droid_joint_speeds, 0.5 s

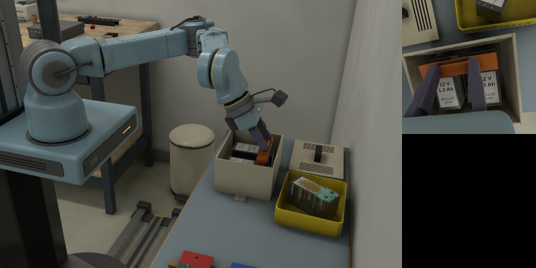R joints -51 86 -95 122 87 98 76, 595 -4 106, 56 0 -83, 1 -100 0, 38. Torso joints 567. Camera 693 -795 544, -26 84 -47, 95 30 1

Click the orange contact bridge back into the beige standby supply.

[0.00, 0.02, 0.01, 0.01, 0.02, -0.01, 0.02, 0.98, 0.000]
